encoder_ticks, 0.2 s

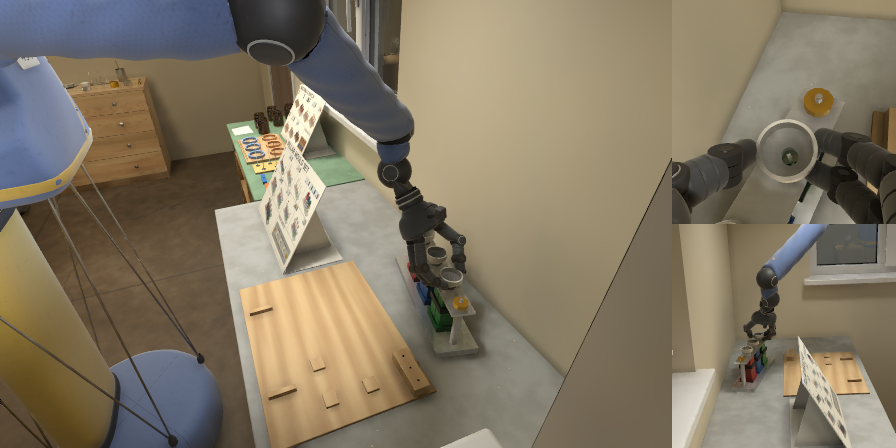R joints 93 32 -129 80 -70 -27 -49, 906 -482 905, 27 -57 -78, -96 -24 -15, 42, tips 0 -33 176, 15 34 178, -15 28 177. Torso joints 846. Base. Camera 462 -1011 1471, 27 79 -54, 94 -34 -4
3104,2414,577,2955,1254,1741,1494,42,0,-33,176,15,34,178,-15,28,177,846,0,0,2048

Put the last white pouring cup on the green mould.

3103,2416,577,2958,1257,1738,1497,27,0,-31,176,15,31,178,-15,29,178,846,0,0,2048
